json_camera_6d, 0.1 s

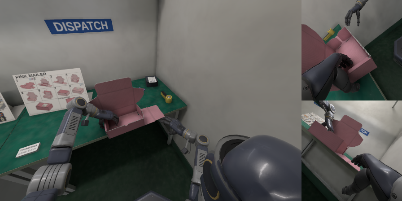R 101 183 695, -53 22 82, -52 -85 -10, 87, tips 15 -4 124, 21 98 125, 4 98 125, -13 98 122, -27 96 107. L -270 165 666, -4 77 64, -92 22 -33, 67, tips 15 -6 124, 21 -88 125, 4 -88 125, -12 -88 122, -27 -90 109. Base. Camera 1388, 0 -76 -65
{"right": {"position": [0.101, 0.183, 0.695], "rotation": [-0.674, 0.479, -0.562, -0.517, -0.850, -0.105], "gripper": 0.087, "thumb": [0.015, -0.004, 0.124], "index": [0.021, 0.098, 0.125], "middle": [0.004, 0.098, 0.125], "ring": [-0.013, 0.098, 0.122], "little": [-0.027, 0.096, 0.107]}, "left": {"position": [-0.270, 0.165, 0.666], "rotation": [0.396, 0.598, -0.697, -0.917, 0.223, -0.330], "gripper": 0.067, "thumb": [0.015, -0.006, 0.124], "index": [0.021, -0.088, 0.125], "middle": [0.004, -0.088, 0.125], "ring": [-0.012, -0.088, 0.122], "little": [-0.027, -0.090, 0.109]}, "base": [0.000, 0.000, 0.000]}

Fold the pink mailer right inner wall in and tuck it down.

{"right": {"position": [0.102, 0.204, 0.710], "rotation": [-0.719, 0.457, -0.523, -0.459, -0.878, -0.136], "gripper": 0.095, "thumb": [0.015, -0.008, 0.124], "index": [0.021, 0.102, 0.125], "middle": [0.004, 0.103, 0.125], "ring": [-0.013, 0.104, 0.122], "little": [-0.028, 0.101, 0.104]}, "left": {"position": [-0.269, 0.170, 0.671], "rotation": [0.396, 0.598, -0.697, -0.917, 0.219, -0.333], "gripper": 0.069, "thumb": [0.015, -0.005, 0.124], "index": [0.021, -0.089, 0.125], "middle": [0.004, -0.089, 0.125], "ring": [-0.012, -0.090, 0.122], "little": [-0.027, -0.090, 0.109]}, "base": [0.000, 0.000, 0.000]}
